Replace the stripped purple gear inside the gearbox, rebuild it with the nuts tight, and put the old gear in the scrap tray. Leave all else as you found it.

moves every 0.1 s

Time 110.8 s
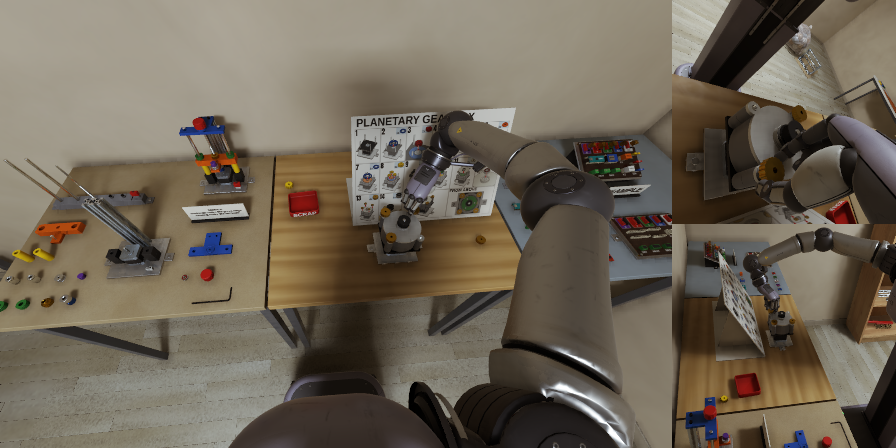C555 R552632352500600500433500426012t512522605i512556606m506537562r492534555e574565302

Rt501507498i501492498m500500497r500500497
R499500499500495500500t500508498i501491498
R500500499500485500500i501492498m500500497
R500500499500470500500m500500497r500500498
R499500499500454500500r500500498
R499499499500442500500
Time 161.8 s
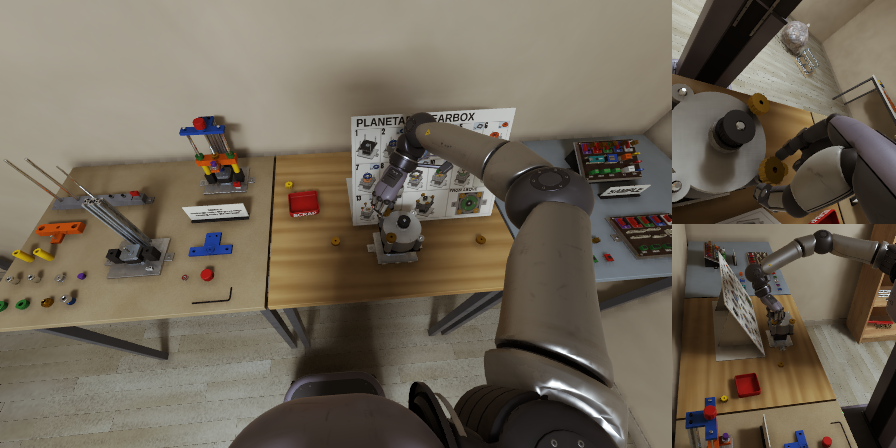C555 R533632350501600500434500425018t512518604i513561606m505537562r492534555e570566304

hold
Rt500505500i500493500
Rt500504500i500499500
Ri501496499
Rt500506498i501493498m500500497r500500498
R499500499500495500500t501506498
R499500499500486500500t501507498i501492498r500500497
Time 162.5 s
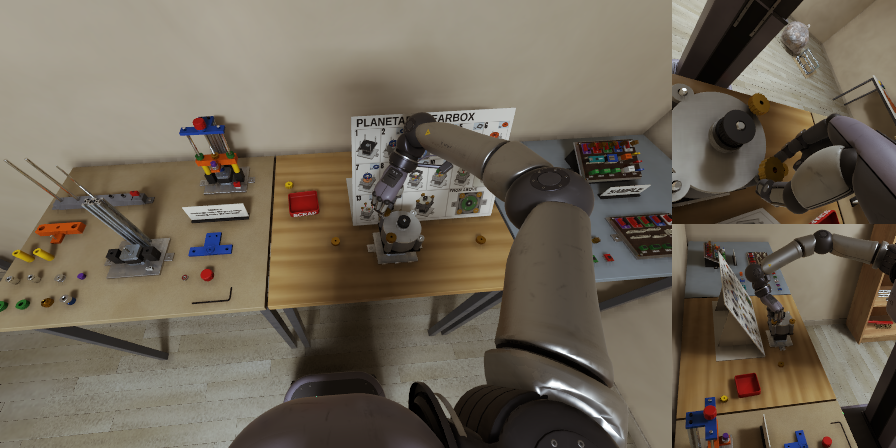C555 R533632350501600500435500424012t513522604i513556605m505537560r492534554e570566304

R500499499501471500500m500500497
R500499499501454500500t500507499r500500498
R500499499500442500500m500500497r500500498
R499499499499436499500
R499499499499434499500
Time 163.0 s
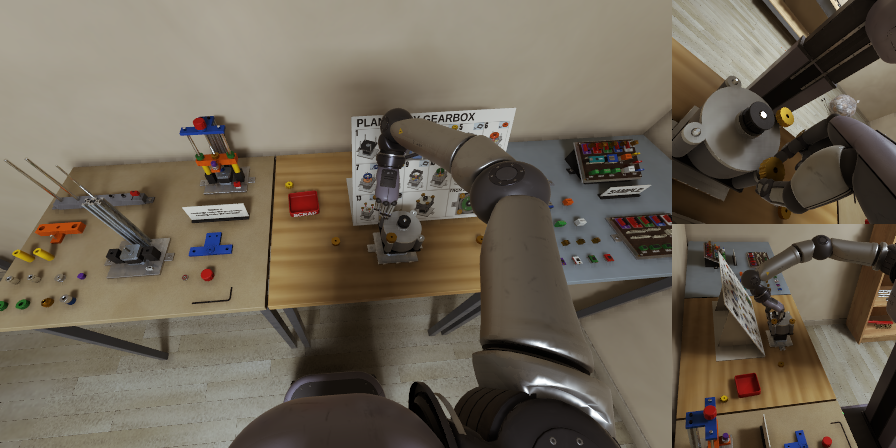C555 R534632350500600501492501400011t513522605i512556605m506537556r492534551e558567308

R499499499500433499500m500500499r500501499
R499499499500433500500
R500499500500432500500
R499499500499437500500
R499499500499445499500r500501499
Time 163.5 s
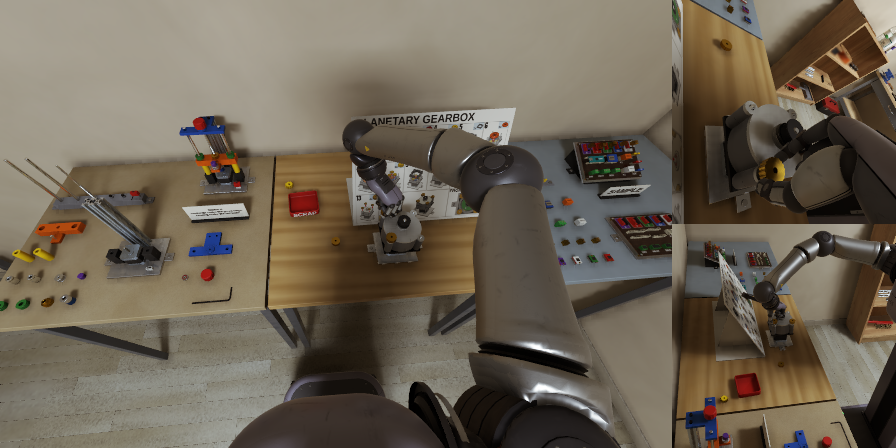C555 R534632350500600501571501430011t513522605i512556605m506537555r492535550e555560309

R499499499500452499500
R499499499500456500500
R499499499500457500500
R499499499500458500500
R499499499500458500500
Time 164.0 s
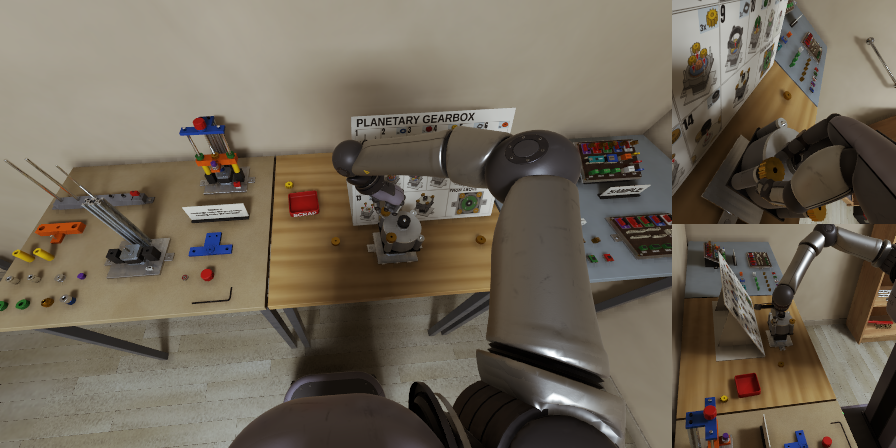C555 R534632350500600500600500498011t513522605i512556605m506537555r492536549e559553306

R499499500500458500500
R499499499500458500500
R499499499500458499500
R499499499500458499500e526493487
R499499499500458500500
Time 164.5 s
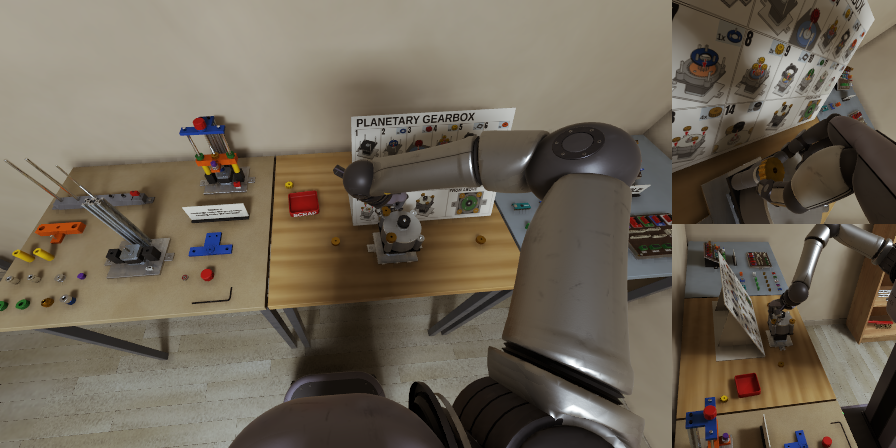C555 R534632350501600500583499556011t512522605i513556605m506537555r492536549e568548302

R499499499500459500500
R499499499500459500500
R499498499500466500500
R499496499500478500500
R499492499
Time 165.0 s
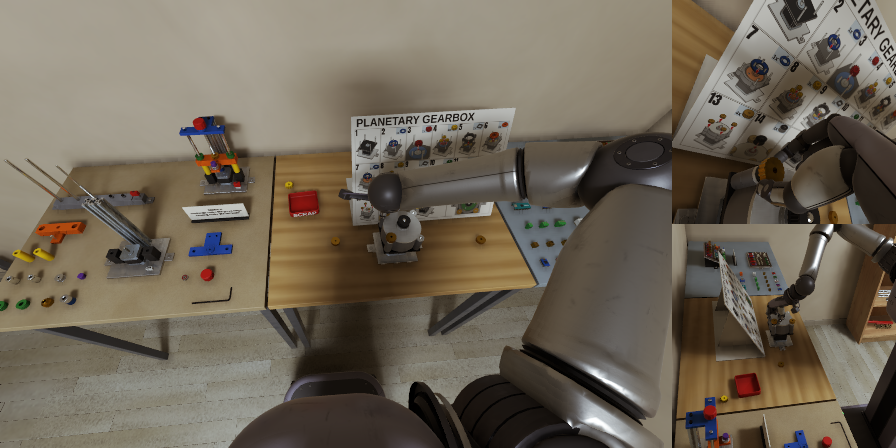C555 R534631350500600500544500590011t512522605i513556605m506537555r492536549e578546296

R499488499
R498488499
R499491499
hold
hold
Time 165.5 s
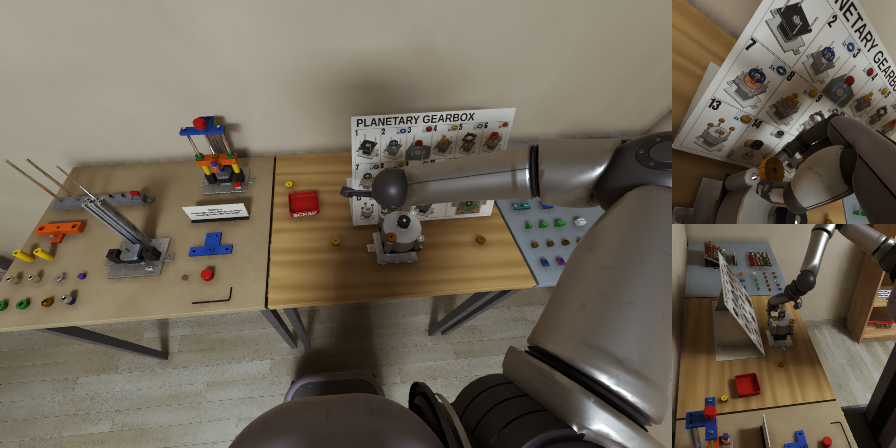C555 R534628350500600500541500591011t512522605i513556605m506537555r492536549e579544294

hold
R487502499500510500500
R475506498500520500500
R461515497500534500500
R455525496500543500500
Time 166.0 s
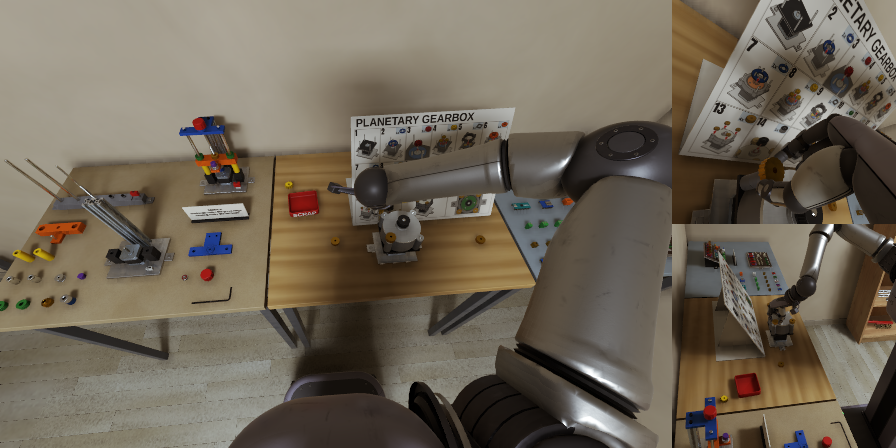C555 R527630350500600500558500582011t512522605i513556605m506537555r492536549e570545300

R461539495500548500500
R472549495501549500500
R485551496501546500500
R493548497501541500500
R498542498500532500500
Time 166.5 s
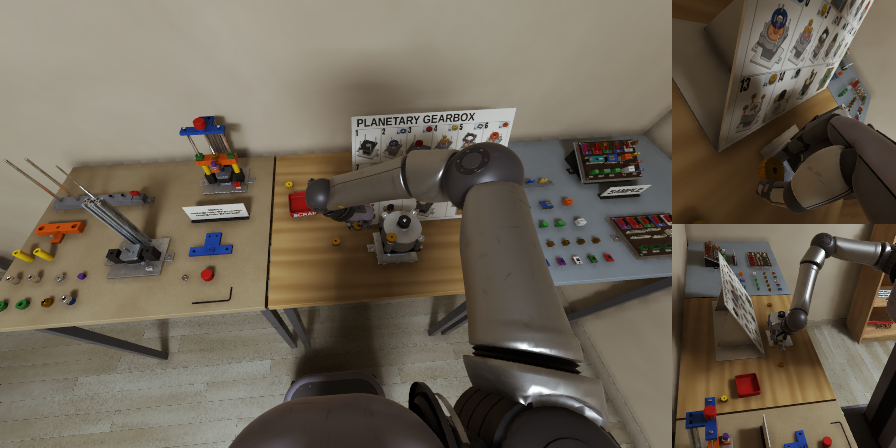C555 R517648349500600500596500528011t512522605i513556605m506537555r492536549e547562310

R500535499500522500500
R500527499500512500500
R500520499
hold
R499505499
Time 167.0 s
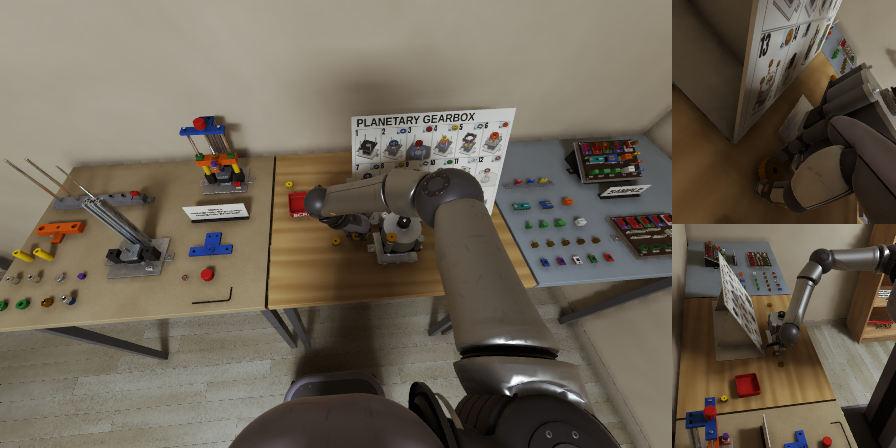C555 R517660348500600500600500508011t512522605i513556605m506537555r492536549e542572310

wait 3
Rt501504499i501496499
Rt500499500i500500501
Rt500498500i500502500
Rt500497500i500503500
Rt500496500i500504499
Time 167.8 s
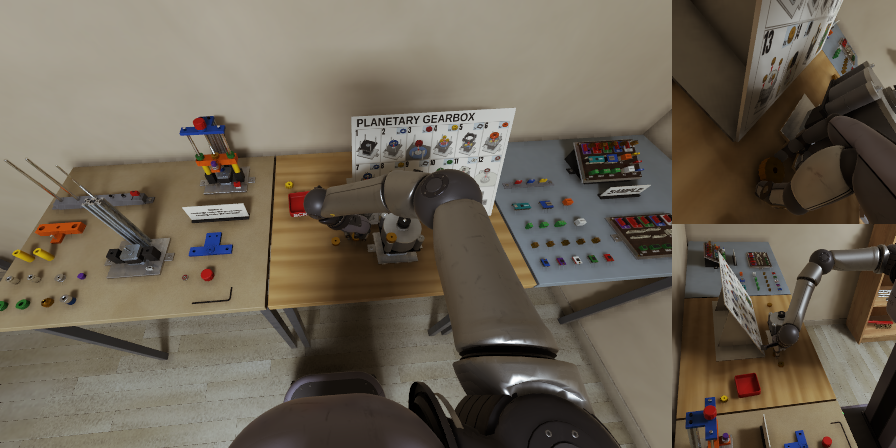C555 R517660348500600500600500508014t512521605i513557606m506537555r492536549e542573310

Rt500495500i500505500m500500502r500499502
Rm500500504r500499504
Rm500500505r500499504
Rt501499500m500500505r500499504
Rr500499503
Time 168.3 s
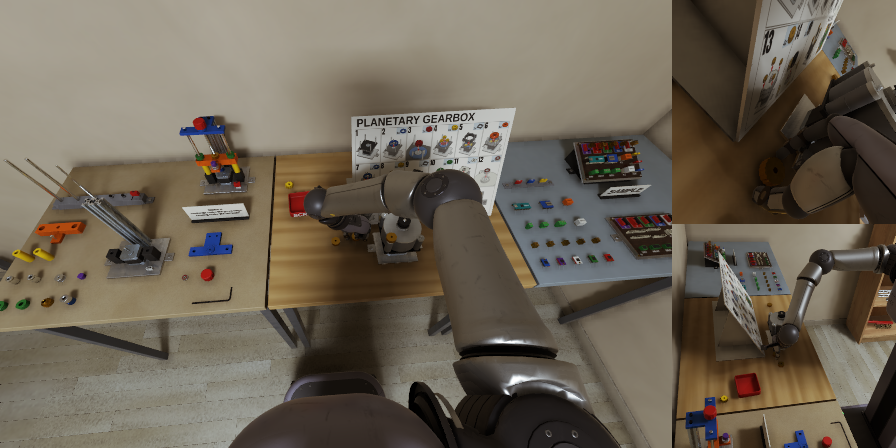C555 R517660348500600500600500508021t512516605i513562606m506537560r492534553e542573310

hold
hold
R500492499500503500500
R500482499500507500500
R500473499500520500500
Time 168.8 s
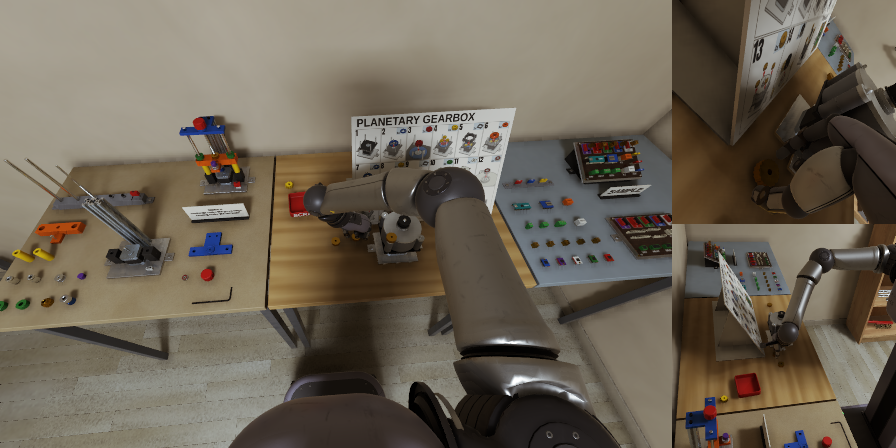C555 R517657348500600500600500503021t513516605i513562606m506537562r492533555e542572310

R501469499500539499500
R502470497500556500500
R503471495500565500500
R506472492500568500500
R508472491500569500500
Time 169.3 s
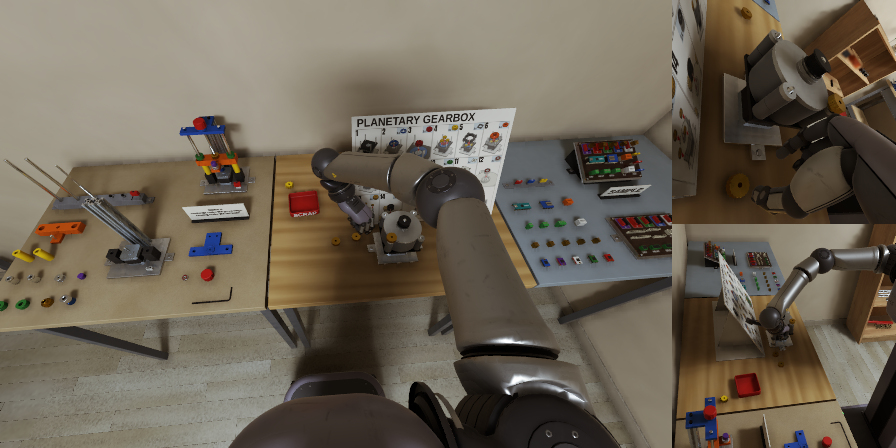C555 R518646347500600501577500436021t513516605i513562606m506537562r492533555e542572310

R511474489500569500500
R512475487500569500500
R514476486499569500500
R515477485499569500500
R516478484499569500500e570489476
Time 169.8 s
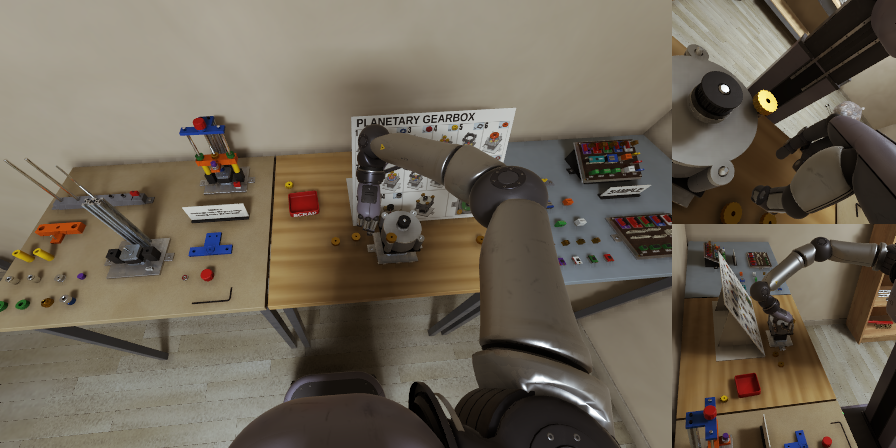C555 R524636342501600501479501402021t513516605i513562606m506537562r492533555e560569308

R516479483500570500500e575489466
R516479483500570501500
R515480483500570501500
R515480483500569501500
R515481482500569501500
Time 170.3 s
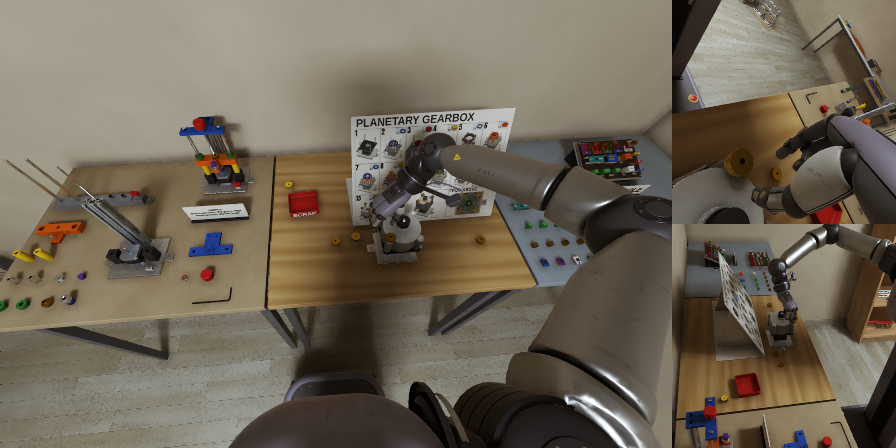C555 R531628336502600501406502466021t513516605i513562606m506537562r492533555e590564291

R514486484500566502500
R510495487500559502500
R505500491500544502500
R501502495499526502500
hold
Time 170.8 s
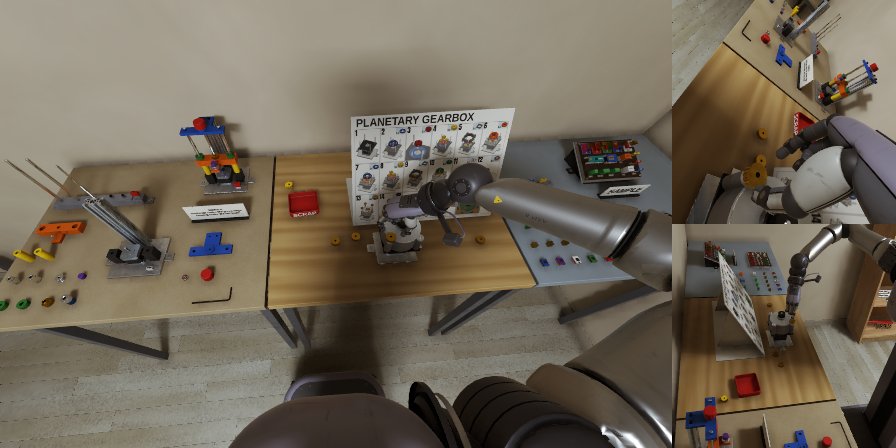C555 R535626332500600500405500532021t513516605i513562606m506537562r492533555e603562273

hold
hold
hold
R499508499t500501500i500499500
R498516500t500506499i500495499
R499519500t500503500i500498500
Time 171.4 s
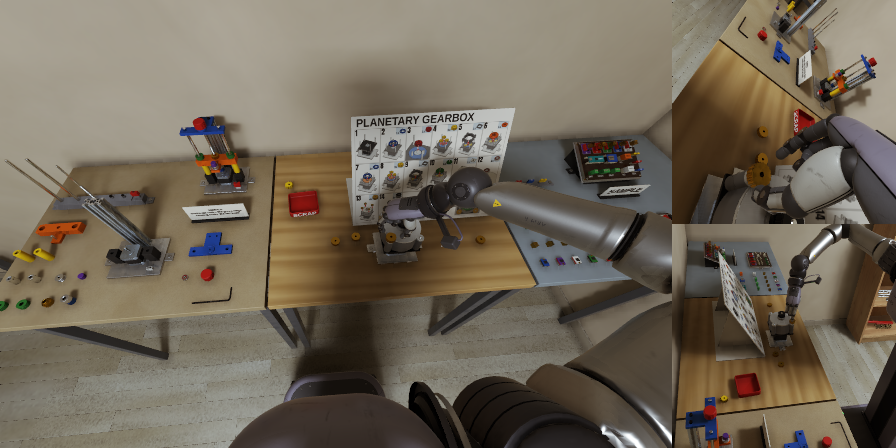C555 R535628332500600500406500534021t513516605i513562606m506537562r492533555e603562273

R499517500t500504499i500495499
R499511500t500499500i500501500
hold
hold
hold
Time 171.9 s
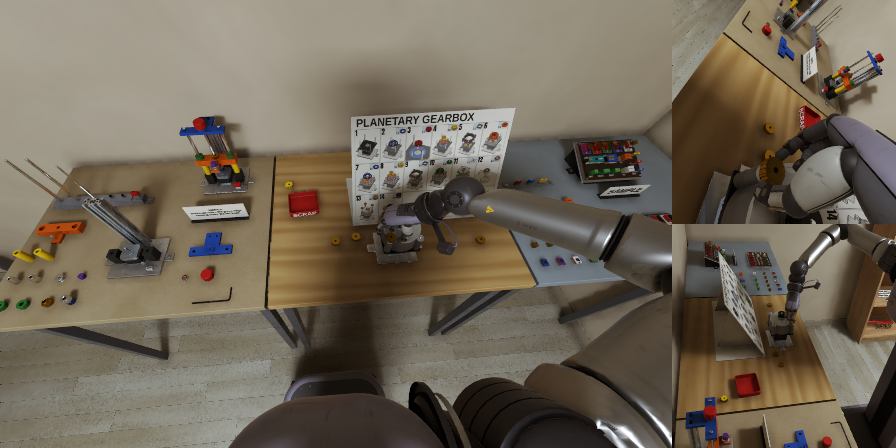C555 R535633332500600500406500533017t513519604i513560605m506537562r492533555e603563274

R499499499
hold
Rt500504500i500496500
hold
Rt500504500
Rt500504500i500496500
Rt500508498i501492498
Rt502526490i504474489m500500498r500501498
Rt505540478i507462477m500500497r500500497
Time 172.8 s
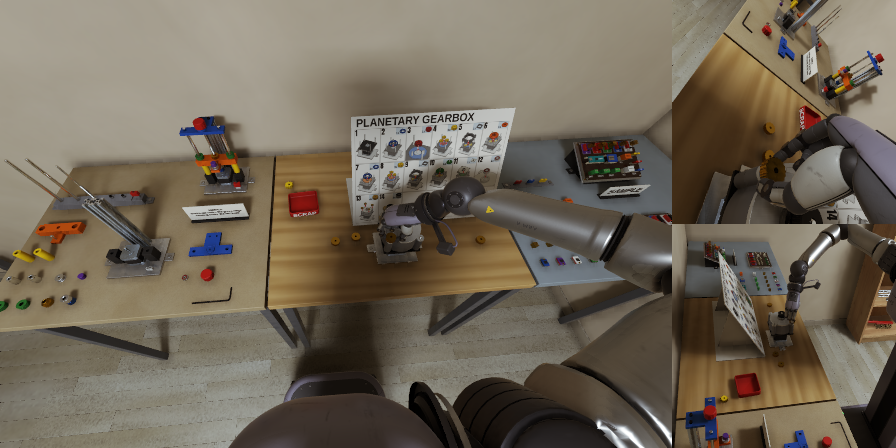C555 R535633332500600500406500533010t513523604i514555605m506537561r492534554e603563274

Rt505540477i507462476
R499499499500489499500t506540477m500500497r500500498e499506503
R499499500500468499500t506538479i507464478m500500497r500500498
R499500500500448499500t505534483i506466482r500500498
R499500500500433500500t504530486i505470485m500500497r500500498
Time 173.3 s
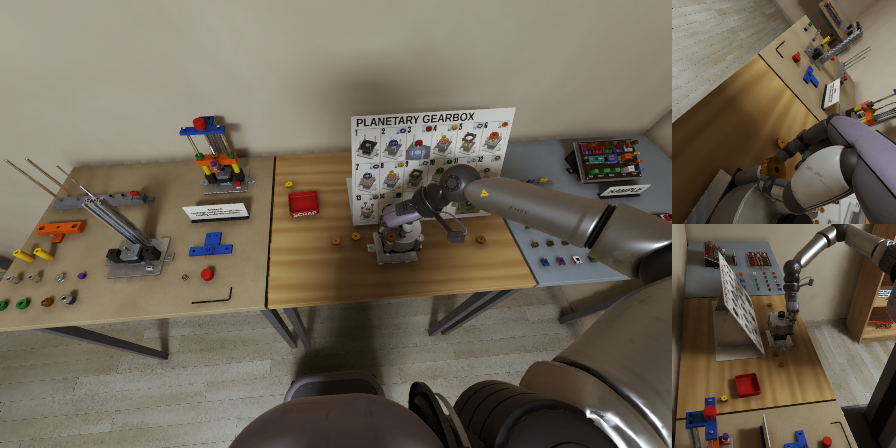C555 R535633332502600500400502496009t514525604i513555605m506537557r492534551e601565278

R499499500500426501500t503525490i505474489r500500498
R499499500499423501500t502521492i504477491m500500498r500500498
R499499499499422501500t501519494i503480493m500500498r500501498
R499499499499422500500t500516495i503482494
R499499499499422500500m500501498e456502532
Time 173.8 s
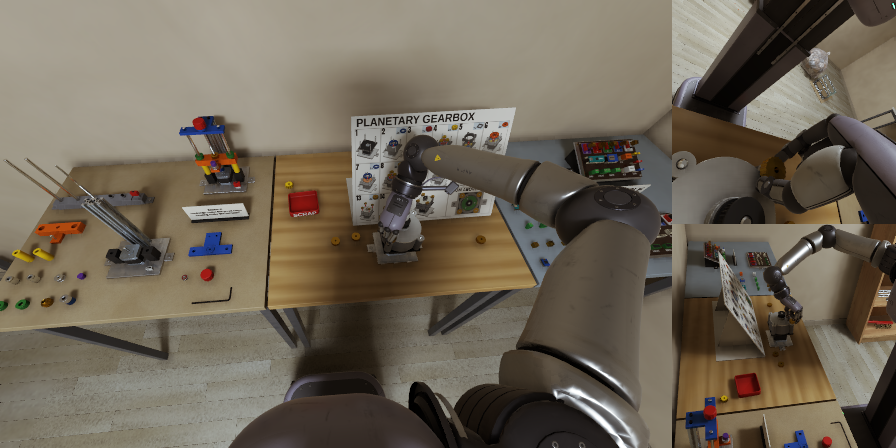C555 R535633332500600501448501414010t514524604i512555605m506537554r492535548e584565296

R499499499499422499500t500517494r500501499
R499499499500422499500t500520493i504480493
R499499499500422499500t500524491i504476491e470483514
R499499499500422499500t501527489i505473488r500501499e475474509
R500499499499423499500t503529487i503471486
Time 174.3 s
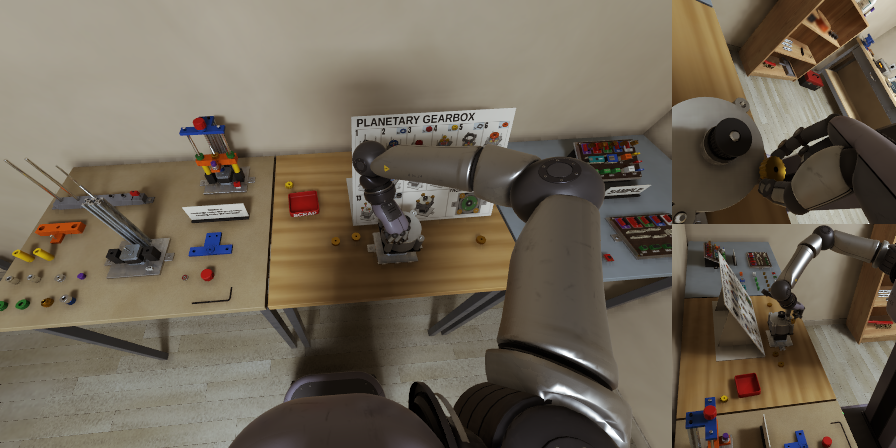C555 R535633332500600501564501423010t511524604i515555605m506538553r492536547e570561304

R500499500499423499500
R499499499499422499500t505528488i504473487
R499499499499422499500t503526490i504475489
R499499499499422500500t503523491i504478491
R499499500500423500500t502520493i503481493
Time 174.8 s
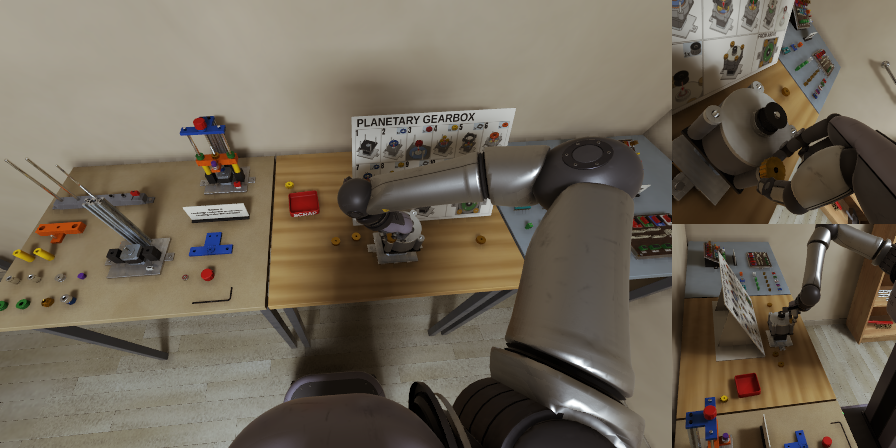C555 R536633332500600500597500525010t513523604i515555605m506538553r492536546e571552302

R499499500500423500500t502519494i501482493e536488475
R499499500500422499500t502518494i501483494
R499499500500422499500
R499499499500429499500t502518494i502484494
R499499499501452500500t501520494i503483494
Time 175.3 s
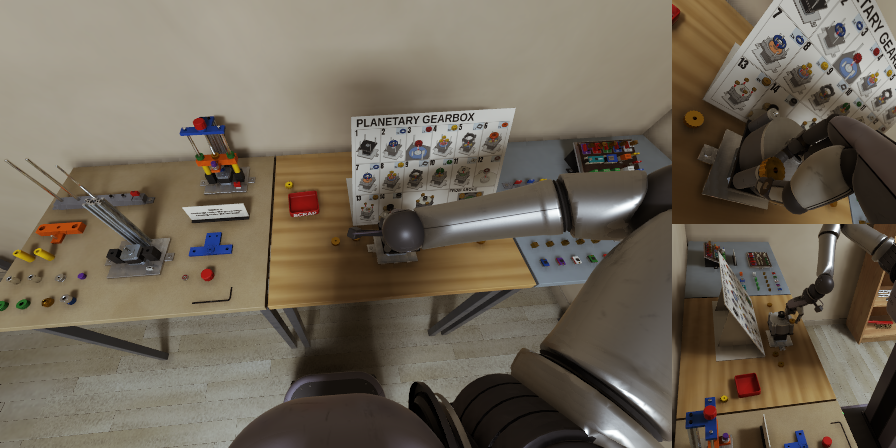C555 R535633332501600500525500597011t515523604i513555605m506538553r492536546e588548289

R498499499501475500500t501522492i504480492
Rt500524491i504477491
Ri504476490
Rt502526489i502474488
Rt503525490
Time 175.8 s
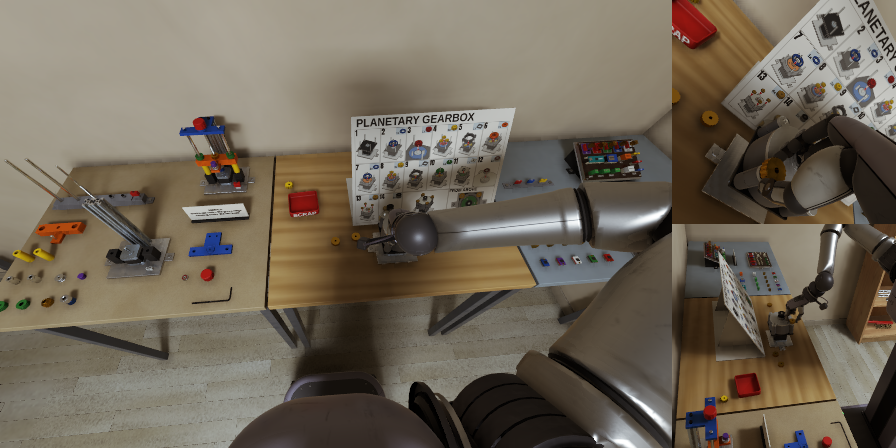C555 R535633332500600501511499599010t512524604i514555605m506538553r492536546e592548285

R500499500500504500500t502512497i502488497
R500499500500511500500t501500500i501500500e495502506
R499498500500528500500t500498500i501502500
R499496500500549500500t500497500i501503500
R499494500500565500500i501502500
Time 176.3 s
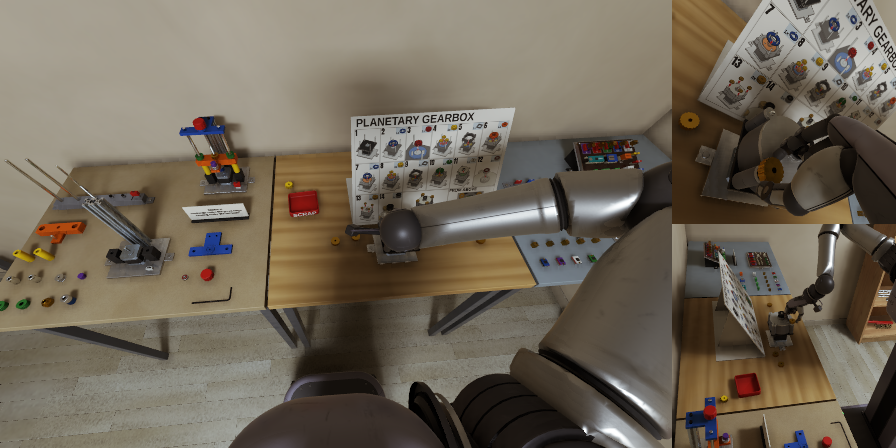C555 R535633332500600500538500593014t512521604i516557605m506538553r492536546e587548290

R499493500500572500500
R499494499500575500500i501500500e459511530
R499496498500576500500t501500499e465515525
R498498498500576500500t501500500i500499500e472518520
R498499498500576499500t501499500i498501500m500499504r500499504
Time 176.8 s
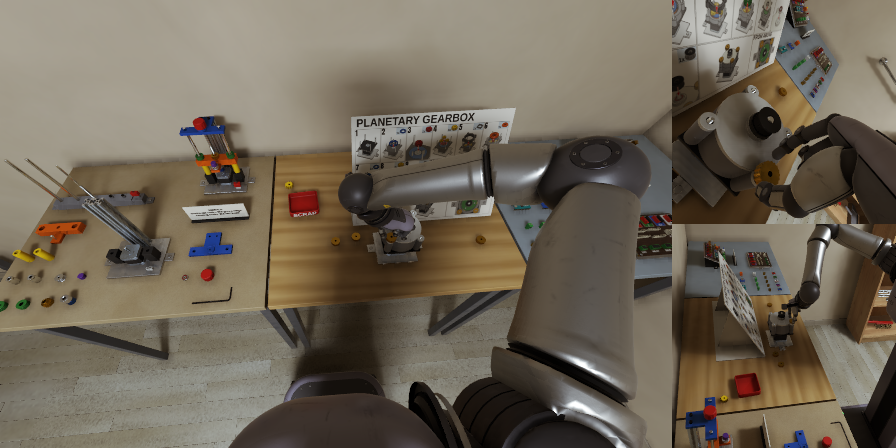C555 R535631332500600500600500500015t512520604i516558605m506538553r492536546e571551301

R498499498500575499500i497501500m500500505r500497505
R498499498500575500500i497502500m500500505r500498506
R499499498500576500500m499500505r500499505
R499499498500576500500m499500504r500500504
R499500499500576500500t500499500m500499504
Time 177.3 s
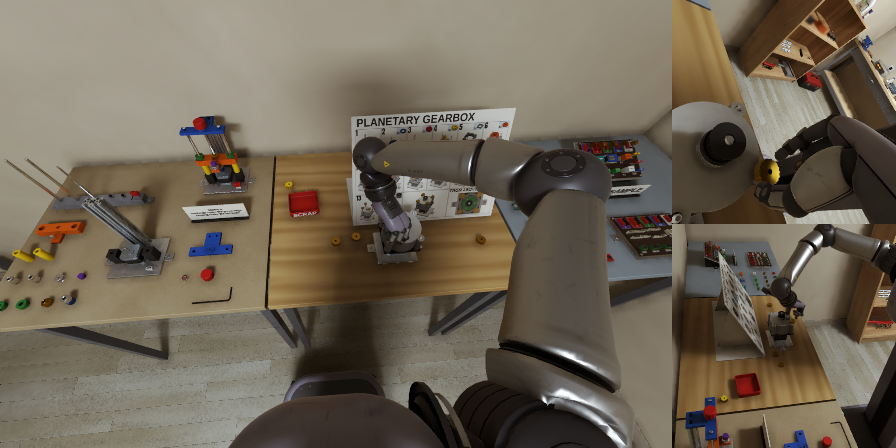C555 R535631331500600501546500411017t513519604i513560605m505537560r492534554e569558304

R499499499500576500500m500500502
R499499499500576500500i499500500r500500501
R499499499500576500500m500500501
R499499499500576500500e545504469
R499498499500576501500
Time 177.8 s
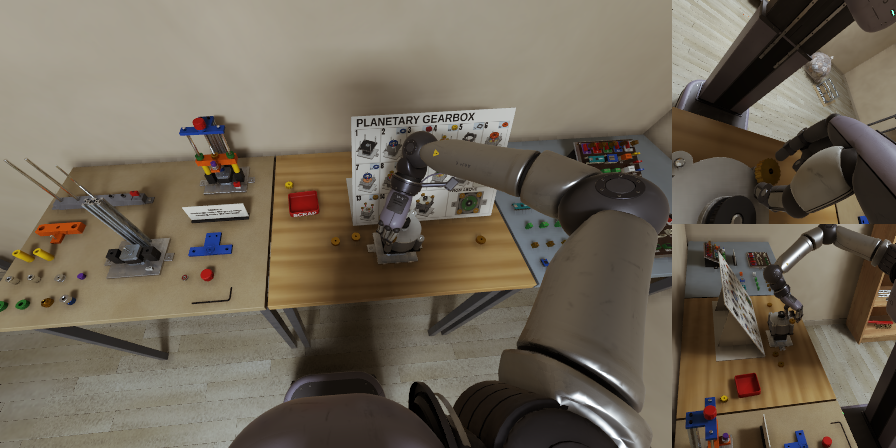C555 R535631332501600501451501413017t513519604i512560605m505537562r492534555e582561297

R499499499500576501500
R499501499500576501500
R499503499500572501500
R498504500500568501500
R498504500501558502500
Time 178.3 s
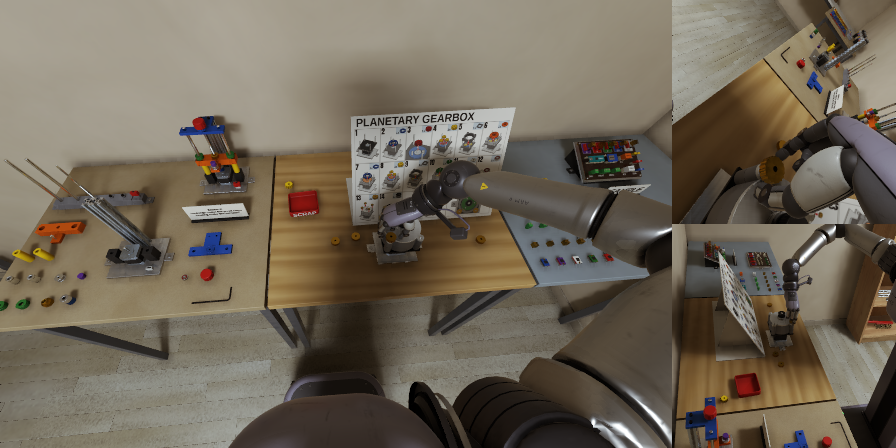C555 R535632332502600500400502509017t513519604i512560605m505537562r492534555e599560280

R497502500501538502500
hold
R498499500500507501500
hold
hold
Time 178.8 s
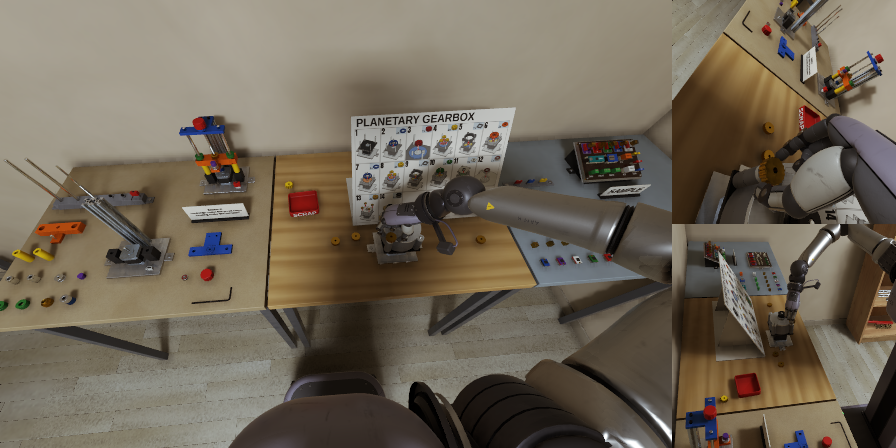C555 R535633332500600500406500533017t513519604i512560605m505537562r492534555e601558275

R499500499
Rt500501501i500498500
Rt500504500i500494500
hold
Rt500505500i500494500
Rt499500500i500498500
Rt500504499i501494498r500500499
Rt501508498i502490497m500500497r500500497
Rt501510498i502489497
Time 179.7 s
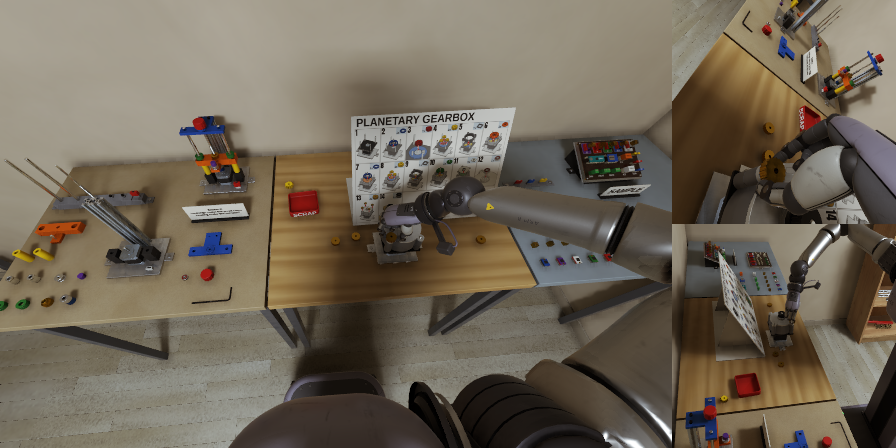C555 R535633332500600500406500533012t513522604i513555605m505537562r492534555e601558275

Rt501510498
R500499499500485499500m500500497r500500498e499508504
R500500499500463499500r500500498
R500500499499444500500i501489497m500500497r500500498
R499500500499431500500
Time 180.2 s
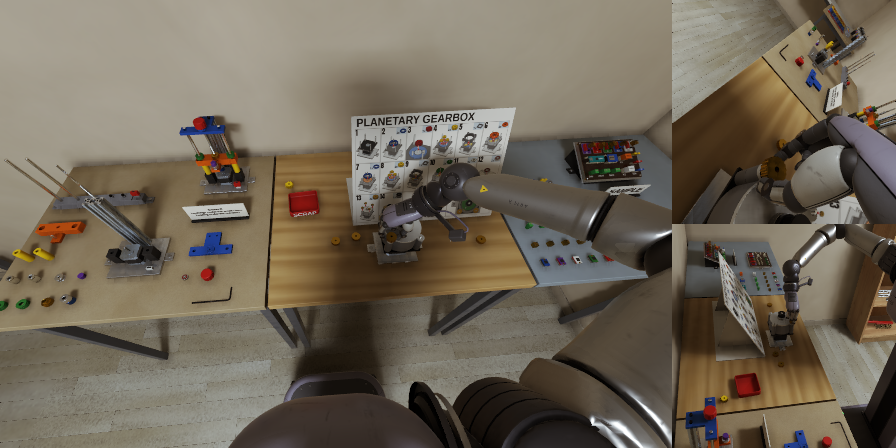C555 R535633332502600500400502492010t513523604i512556606m505537557r492534551e599561280

R499499499499425501500t500508498m500500497r500500498
R499499499499422501500
R499499499499422501500
R499499499499422500500m500501498r500501498
R499499499499422500500
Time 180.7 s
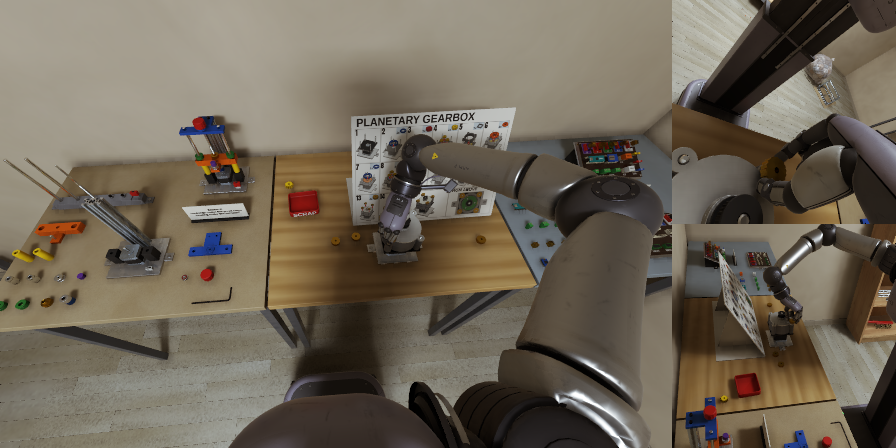C555 R535633331500600501463501407011t513523604i512556606m506537554r492534548e582562297

R499499499499422499500
R499499500499422499500e467496517
R499499500499422499500r500501499
R499499500499423499500
R499499500500423500500
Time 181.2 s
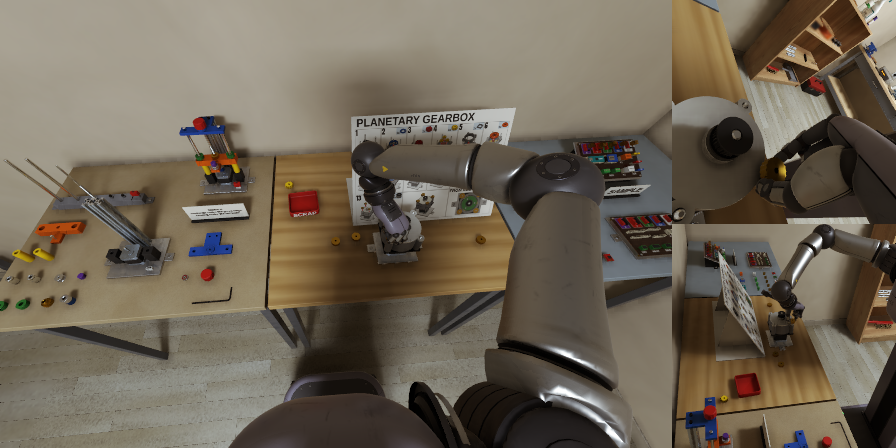C555 R535633332500600500567500426011t513522604i512555605m506538553r492536547e569560304

R499499500500423500500
R499499500500422500500
R499499500500422499500
R499499499500422499500
R499499499500422499500e529486480
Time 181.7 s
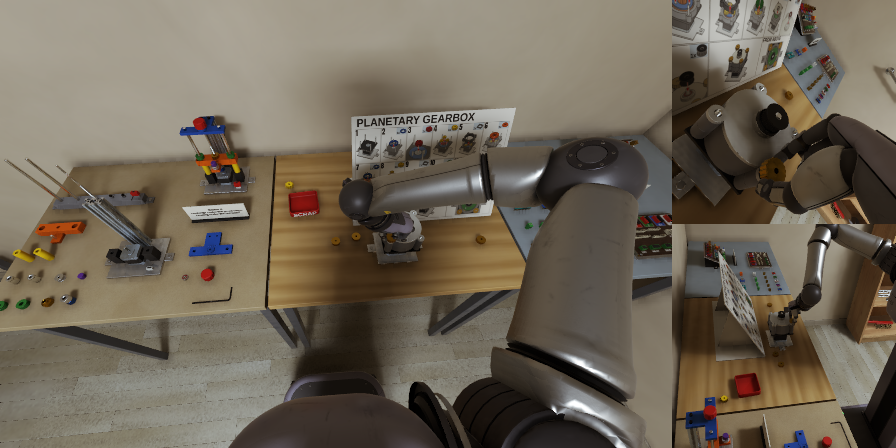C555 R536633332500600500596500529011t513522604i512555605m506538553r492536547e572552302

R499499499500422499500
R499499499500423499500
R498499499500423499500e549497459
R498499499500433499500
R498499499501456500500
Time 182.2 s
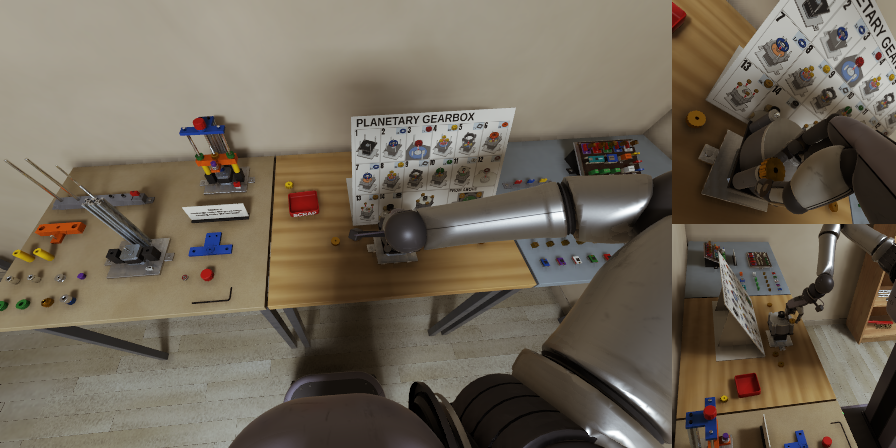C555 R535633332500600500522500597011t514522604i512555605m506538553r492536547e589549288

hold
R498499499500493500500
hold
hold
hold
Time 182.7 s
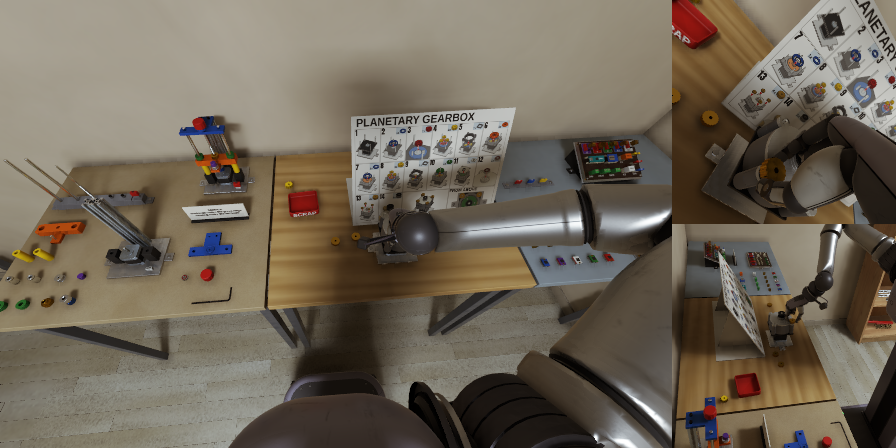C555 R535633332500600500511500599011t513523604i512555606m506538553r492536547e592549284

R499499499500507500500t500507498i502491497
R499499499500516500500t500503499i501497499
R500497500500535500500t500499500i500501500
R500494500500555500500t500498500i499502500e467498531
R499493500500568500500t500496500i499503500e458502536
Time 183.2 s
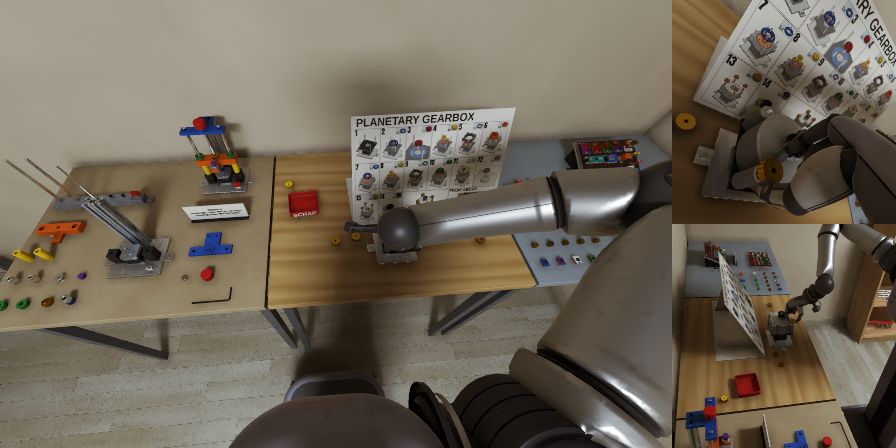C555 R535632332500600500551500586014t512521604i512557606m506538553r492536547e586548290

R499493499501574500500t501497500i500503500e456506534
R498495499500576499500t501497500e461510529
R498497499500576499500t500499500i500502500m500499503r500499503
R498498498500576500500i500501500m500500505r500499504
R498499498500575500500m500500505r500499504e477512514
